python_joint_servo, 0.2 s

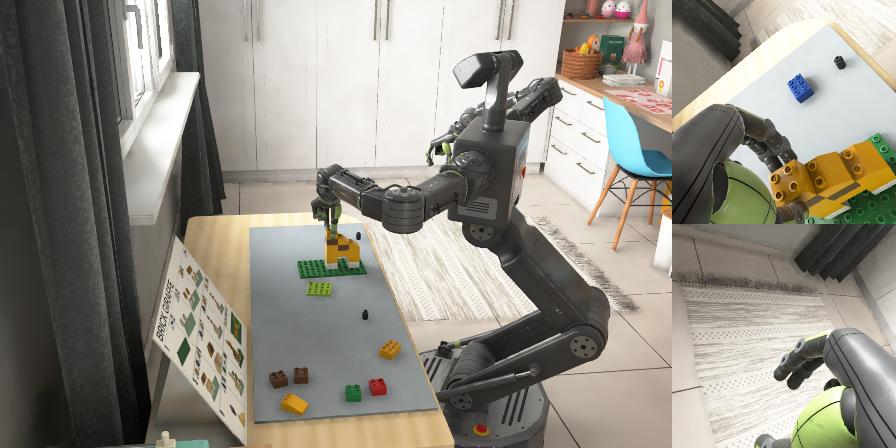R joints 52 119 -77 114 89 -27 17, 300 -556 90, 0 2 -100, 97 -24 0, 50, tips 15 14 124, 24 79 125, 6 79 126, -10 40 66, -21 39 60. L joints 104 80 -106 119 107 -53 -25, 394 266 128, -1 -1 -100, -53 85 0, 31, tips 15 -23 124, 23 -69 125, 6 -69 124, -10 -43 56, -22 -42 51. Torso joints 303. Base. Camera -281 1856 911, 35 -84 -40, -92 -39 1
right.servo_j([0.902, 2.078, -1.350, 1.988, 1.546, -0.475, 0.291])
right.gripper.move(0.050)
right.move_thumb(0.015, 0.014, 0.124)
right.move_index(0.024, 0.079, 0.125)
right.move_middle(0.006, 0.079, 0.126)
right.move_ring(-0.010, 0.040, 0.066)
right.move_little(-0.021, 0.039, 0.060)
left.servo_j([1.822, 1.402, -1.856, 2.072, 1.863, -0.925, -0.440])
left.gripper.move(0.031)
left.move_thumb(0.015, -0.023, 0.124)
left.move_index(0.023, -0.069, 0.125)
left.move_middle(0.006, -0.069, 0.124)
left.move_ring(-0.010, -0.043, 0.056)
left.move_little(-0.022, -0.042, 0.051)
torso.move(0.303)
base.move(0.000, 0.000, 0.000)

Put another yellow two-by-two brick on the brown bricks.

right.gripper.move(0.049)
right.move_thumb(0.015, 0.015, 0.124)
left.servo_j([1.840, 1.404, -1.834, 2.071, 1.878, -0.957, -0.430])
left.gripper.move(0.034)
left.move_thumb(0.015, -0.019, 0.124)
left.move_index(0.023, -0.073, 0.125)
left.move_middle(0.005, -0.073, 0.124)
left.move_ring(-0.010, -0.042, 0.057)
left.move_little(-0.021, -0.041, 0.051)
